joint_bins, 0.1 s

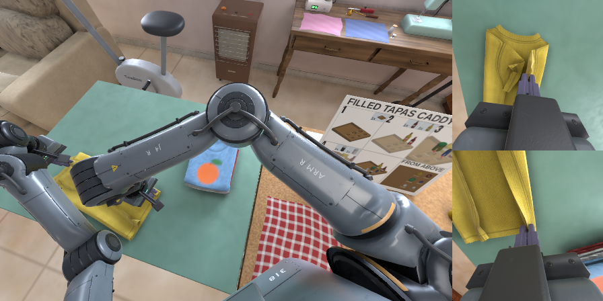R joints 101 -16 -106 76 -70 10 145, 429 172 839, 9 7 -99, 63 -78 0, 6. L joints 46 11 7 76 -11 -111 36, 655 394 902, 19 15 -97, 62 -78 0, 3. Torso joints 297. Camera 214 -28 1409, 38 -20 -90, -46 -89 0

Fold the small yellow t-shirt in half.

129 131 126 132 130 128 132 19 131 126 125 124 128 130 129 3 128
